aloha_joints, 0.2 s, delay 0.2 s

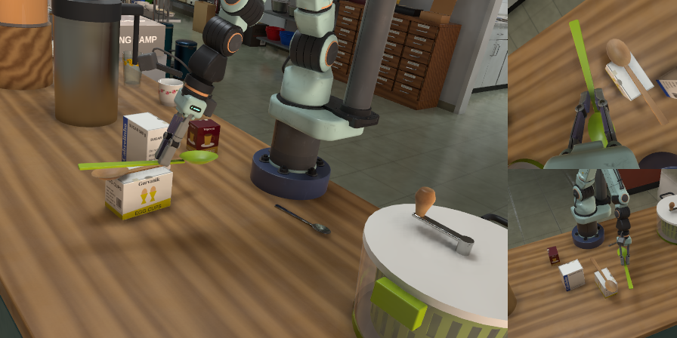R joints -15 20 -1 132 11 9 27, 345 42 143, 36 -10 -93, -28 -96 0, 9. Camera 736 658 464, -63 -66 -41, -76 64 14
[-0.269, 0.346, -0.011, 2.307, 0.188, 0.153, 0.480, 0.10]

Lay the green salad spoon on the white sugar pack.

[-0.131, 0.315, -0.119, 2.271, 0.206, 0.249, 0.585, 0.00]
